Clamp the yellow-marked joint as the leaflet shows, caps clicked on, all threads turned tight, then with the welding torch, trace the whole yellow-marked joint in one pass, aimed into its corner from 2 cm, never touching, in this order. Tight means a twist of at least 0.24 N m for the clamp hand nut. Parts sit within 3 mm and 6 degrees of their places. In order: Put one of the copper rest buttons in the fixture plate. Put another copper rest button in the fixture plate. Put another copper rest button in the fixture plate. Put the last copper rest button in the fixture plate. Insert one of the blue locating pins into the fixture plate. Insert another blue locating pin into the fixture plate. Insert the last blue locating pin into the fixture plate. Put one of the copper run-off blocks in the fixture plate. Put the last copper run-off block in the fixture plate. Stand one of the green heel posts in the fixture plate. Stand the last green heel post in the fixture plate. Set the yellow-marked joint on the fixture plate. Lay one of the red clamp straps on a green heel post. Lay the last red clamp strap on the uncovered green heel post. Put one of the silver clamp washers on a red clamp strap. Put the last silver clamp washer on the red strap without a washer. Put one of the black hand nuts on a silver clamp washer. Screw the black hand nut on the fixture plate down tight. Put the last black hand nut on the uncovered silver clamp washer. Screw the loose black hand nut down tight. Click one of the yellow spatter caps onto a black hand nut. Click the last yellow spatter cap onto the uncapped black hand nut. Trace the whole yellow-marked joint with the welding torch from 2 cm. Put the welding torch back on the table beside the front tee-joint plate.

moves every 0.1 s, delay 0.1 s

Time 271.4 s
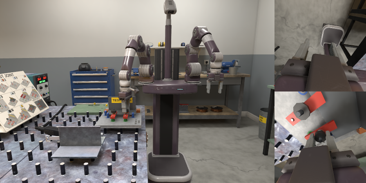C511 R481589545501600500548499588035e498476584 L628562559500600501400500507065e617460610

R500499501499561500500
R500499501499561500500
R500499501499558500510
R500499501500537500509
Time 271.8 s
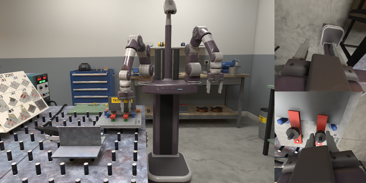C511 R481589545500600500598500518035e498476584 L628562559500600500400500507065e617460610

R500499501500514500500
hold
R501499500500496500500
R501499500500475501500
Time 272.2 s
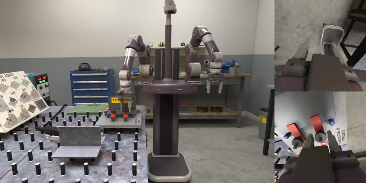C511 R481589545500600500599500485044e498476584 L628562559500600500400500507065e617460610

R500499501500453501500
R500499501500441500500
R500499501500438500500
R500499501500438500500
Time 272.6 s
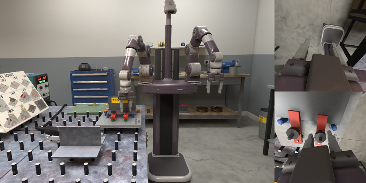C511 R481589545500600500592500539044e498476584 L628562559500600500400500507065e617460610

R500499501500438500500
R500499501500439500500
R501500501500438501500
R501500501500438501500
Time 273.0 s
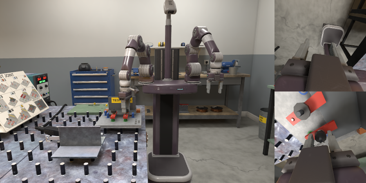C511 R481589545501600500527500596044e497476584 L628562559500600500400500507065e617460610

R500499501500438500500
R500499501500439500500
R500499501500439500500
R500499501500438501500
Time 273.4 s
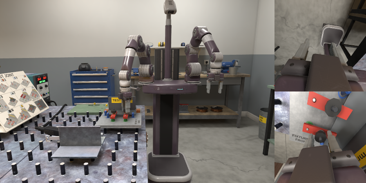C511 R481589545501600500443501582044e497476584 L628562559500600500400500507065e617460610

R500499501500438501500
R501499501501438501500
R500499501501438501500
R500499501500439501500
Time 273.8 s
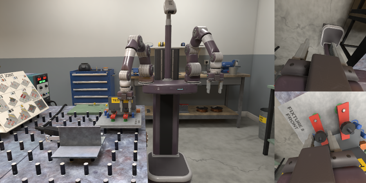C511 R481589545500600501400500507044e498476583 L628562559500600500400500507065e617460610

R500499501500439500500
R500499501500438500500
R500499501500438501500
R500499501500438501500
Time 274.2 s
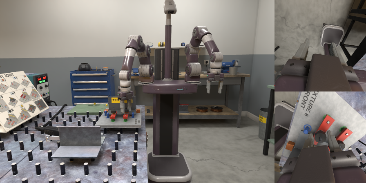C511 R481589545500600501432501427044e498476583 L628562559500600500400500507065e617460610

R501499501500438501500
R500499501500439500500
R500499501500439500500
R500499501500438501500
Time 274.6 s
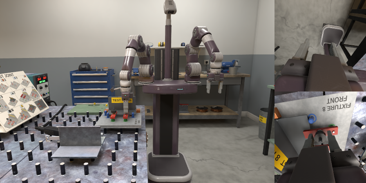C511 R481589545500600500514500401044e498476583 L628562559500600500400500507065e617460610

R500499501500442501478
R500499501500463500500
hold
R500499501500498500500
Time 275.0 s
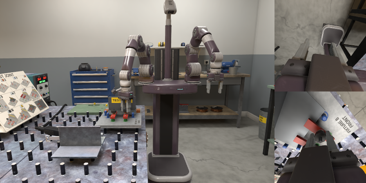C511 R481589545500600500578500437035e498476584 L628562559500600500400500507065e617460610

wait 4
R500499502
hold
hold
R500499502500525500500
R500499502500549500500
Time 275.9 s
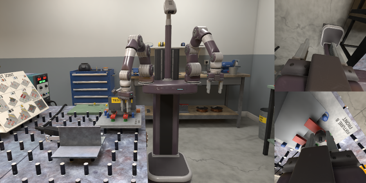C511 R481589545500600500579500439035e498475584 L628562559500600501400500507065e617460610

R500499502500561500500
R500499502499562499500
R500499502499562499500
R500499502499562499500
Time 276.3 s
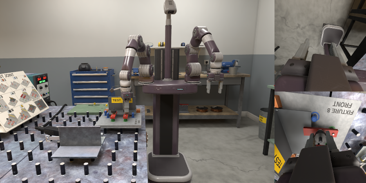C511 R481589545499600500514500401035e498475584 L628562559500600501400500507065e617460610

R500499502500562500500
R500499502500563500500
R500499502500563499500
R500499502500562499500
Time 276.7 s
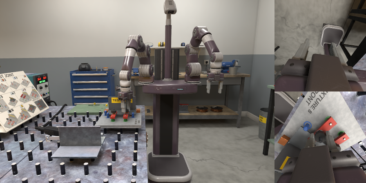C511 R481589545499600501432500427035e498476583 L628562559500600501400500507065e617460610

R500499502500562499500
R500499502500562499500
R500499502500562499500
R500499502500563499500
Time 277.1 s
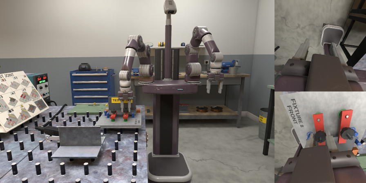C511 R481589545500600501400500507035e498476583 L628562559500600501400500507065e617460610

R500499502500563499500
R500499502499562499500
R500499502499562499500
R500499502499563499500
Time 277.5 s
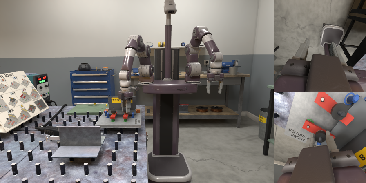C511 R481589545500600501442500582035e497476583 L628562559500600501400500507065e617460610

R500499502499563499500
R500499502499562499500
R500499502499562499500
R500499502499562500500
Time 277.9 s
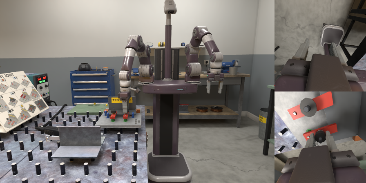C511 R481589545500600500527500596035e497476583 L628562559500600501400500507065e617460610

R500499502499562500500
R500499502500562500500
R500499502500563500500
R500499502500559500510
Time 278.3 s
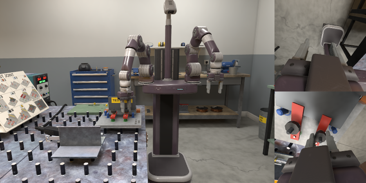C511 R481589545500600500592500540035e497475583 L628562559500600501400500507065e616460610

R500499502500538500509
R500499502500515500500
hold
R500499500500496500500
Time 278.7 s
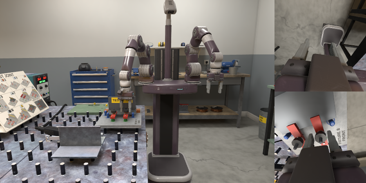C511 R481589546500600500599500485044e497475583 L628562559500600500400500507065e616460610

R500499500500475500500
R501499501500453500500
R501499501500441500500
R500499501500438500500
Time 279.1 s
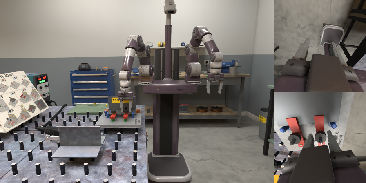C511 R481589546500600500598500518044e497475583 L628562559500600501400500507065e617460610

R500499501500438500500
R500499501500438500500
R500499501500438500500
R500499501500438501500
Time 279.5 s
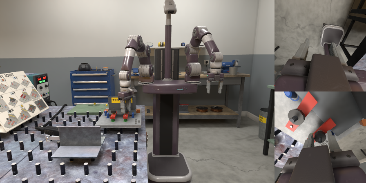C511 R481589546501600500548500588044e497475583 L628562559500600501400500507065e617460610

R501499501500438501500
R501499501500439500500
R500499501500439500500
R500499501500438500500
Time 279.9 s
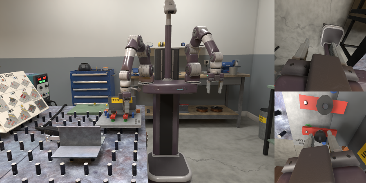C511 R481589546500600500462500592044e497475583 L628562559500600500400500507065e617460610

R500499502500438501500
R500499501500439501500
R500499501500439501500
R500499501501438500500
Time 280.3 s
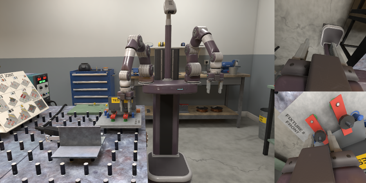C511 R481589546500600500404500529044e497475583 L628562559500600500400500507065e617460610

R500499501501438501500
R500499501500438501500
R501499501500438500500
R500499501500439500500
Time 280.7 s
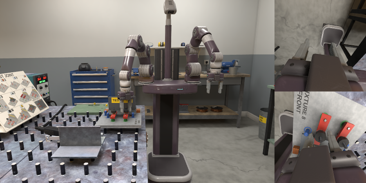C511 R481589546500600501417500444044e498475583 L628562559500600501400500507065e617460610

R500499501500439501500
R500499501500438501500
R500499501500438501500
R500499501500438500500
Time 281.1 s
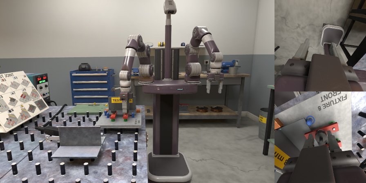C511 R481589546499600500492500400044e498475583 L628562559500600500400500507065e617460610

R500499501500438500500
R500499501500443501478
R501499501500464501500
R501499501500485500500
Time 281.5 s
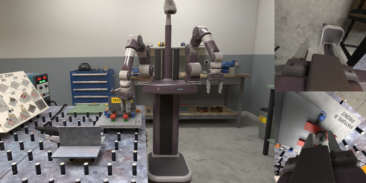C511 R481589546499600500571500429042e498475583 L628562559500600500400500507065e617460610

hold
hold
hold
R500499502500526499500
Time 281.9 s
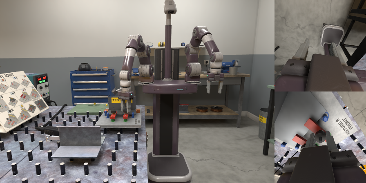C511 R481589545499600500580500440035e498475583 L628562559500600501400500507065e617460610

R500499502500550499500
R500499502500562499500
R500499502499563499500
R500499502499563499500
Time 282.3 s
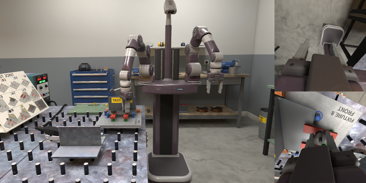C511 R481589545499600500536501407035e498475583 L628562559500600501400500507065e617460610

R500499502500563500500
R500499502500563500500
R500499503500563499500
R500499503499563499500
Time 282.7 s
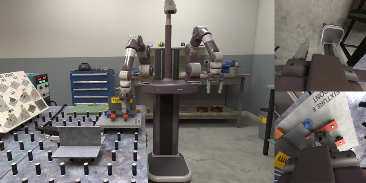C511 R481589545499600501450500413035e498475583 L628562559500600501400500507065e617460610

R500499503500563499500
R500499503500563500500
R500499503500563499500
R500499503500563499500
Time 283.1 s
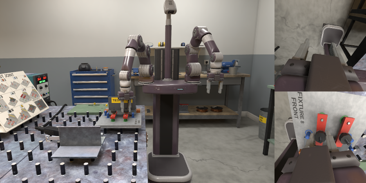C511 R481589545500600500401500484035e497475583 L628562559500600501400500507065e617460610

R500499503500564499500
R500499503500564499500
R501499503500563498500
R501499502500563498500
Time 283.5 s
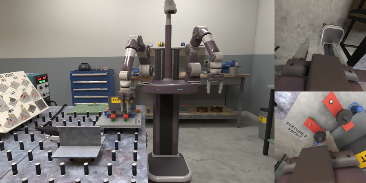C511 R481589545499600500426499567035e498475583 L628562559500600501400500507065e617460610

R501499502499563499500
R500499502499563499500
R500499502499563499500
R500499502499563499500
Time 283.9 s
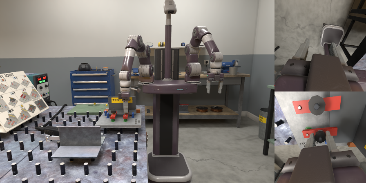C511 R481589545500600500504500600035e497475583 L628562559500600500400500507065e616460610

R500499502499563500500
R500499502499564500500
R500499502500564500500
R500499502500563500500
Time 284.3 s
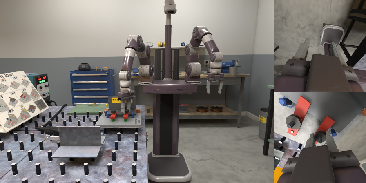C511 R481589545500600500580500560035e497475583 L628562559500600501400500507065e617460610

R500499502499559500510
R500499502499538500509
R500499502500516500500
hold
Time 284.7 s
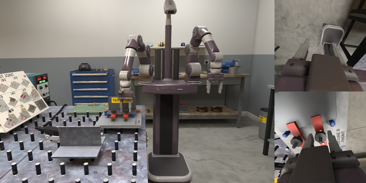C511 R481589546499600499599500488044e497475583 L628562559500600500400500507065e617460610

R501500501500496500500
R501500501500476500500
R500499501500454500500
R500499501500442500500
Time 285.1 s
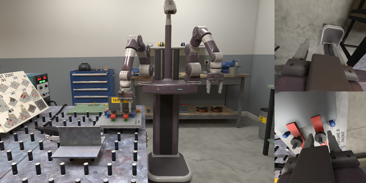C511 R481589546500600499600500498044e497475583 L628562559500600501400500507065e617460610

R500499501500440500500
R500499501500439501500
R500499501500439501500
R501499501500440500500
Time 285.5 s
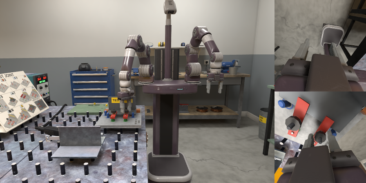C511 R481589546500600499568500574044e497475583 L628562559500600500400500507065e617460610

R501499501501440500500
R500499501500439501500
R500499501500440501500
R500499501500440500500
